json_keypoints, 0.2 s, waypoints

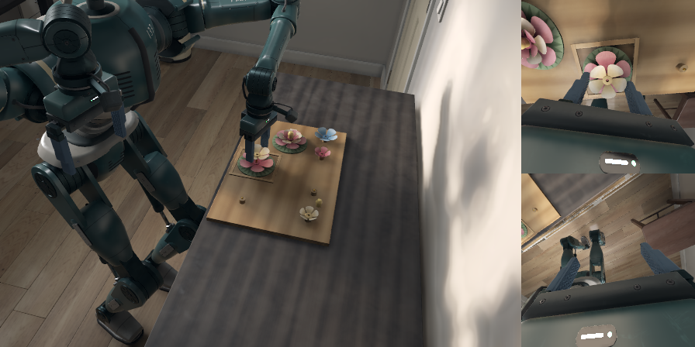R 293 -296 332, 0 0 -100, 0 -100 0, 110. L 379 142 66, 1 0 -100, -4 -100 0, 64. Base. Camera 814 -706 832, -33 67 -67, 87 49 5
{"right": {"points": [293.0, -296.2, 452.0, 293.1, -231.2, 332.0, 293.0, -361.2, 332.0]}, "left": {"points": [378.1, 142.4, 186.4, 377.4, 100.2, 66.6, 380.7, 183.7, 66.3]}, "base": [0.0, 0.0, 0.000]}

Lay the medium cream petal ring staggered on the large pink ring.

{"left": {"points": [376.8, 141.4, 184.9, 376.0, 99.8, 65.0, 380.5, 182.9, 64.9]}, "base": [-0.4, 0.3, 0.000]}
